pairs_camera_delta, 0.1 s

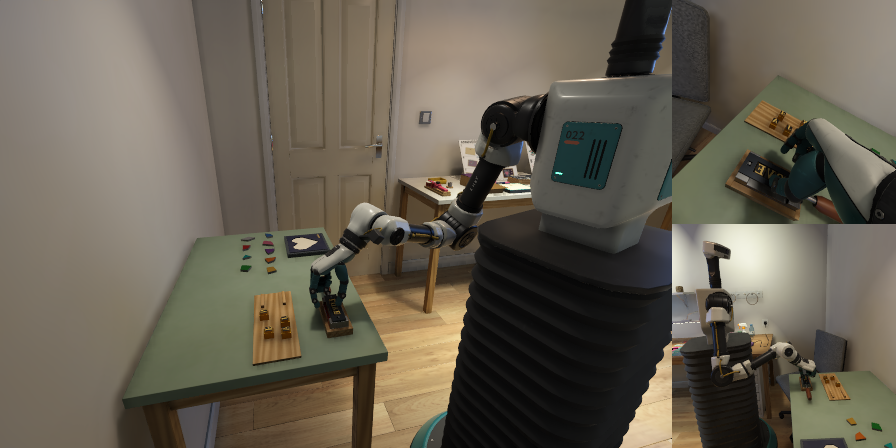R -20 186 749, -2 99 11, -97 1 -24, 22, tips 15 21 124, 16 72 126, 6 44 74, -10 40 67, -21 39 60. Camera 1280, 0 -93 -36

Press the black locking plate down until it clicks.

position x=+3 y=+12 z=+5 rotation rx=+0.0 ry=+0.1 rz=-0.2 grip=-1 thumb thumb_x=+0 thumb_y=+0 thumb_z=+0 index index_x=+0 index_y=+0 index_z=+0 middle middle_x=+0 middle_y=+0 middle_z=+0 ring ring_x=+0 ring_y=+0 ring_z=-1 little little_x=+0 little_y=-1 little_z=-1
